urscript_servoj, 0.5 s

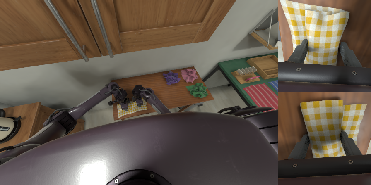R joints 0 3 -24 86 -27 -85 -43, 397 -64 778, 0 -1 -100, -100 -6 0, 65. L joints 35 19 -67 78 -73 -49 44, 387 51 779, 0 0 -100, 100 7 0, 65. Torso joints 838. Base. Head -12 63. Camera 116 -12 1529, 44 -9 -89, -20 -98 0
servoj([0.0017, 0.0517, -0.4135, 1.5059, -0.4797, -1.4780, -0.7441]) # right
rq_move(105) # right
servoj([0.6097, 0.3395, -1.1718, 1.3643, -1.2762, -0.8505, 0.7650]) # left
rq_move(104) # left
set_torso([0.838])
set_base([0.000, 0.000, 0.0000])
set_head([-0.2011, 1.0993])

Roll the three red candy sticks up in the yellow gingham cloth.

servoj([0.1035, 0.0091, -0.3719, 1.3847, -0.4808, -1.4653, -0.7707]) # right
servoj([0.6799, 0.2856, -1.1606, 1.2129, -1.2537, -0.7968, 0.6594]) # left
set_base([0.000, 0.000, 0.0003])
set_head([-0.2027, 1.0989])
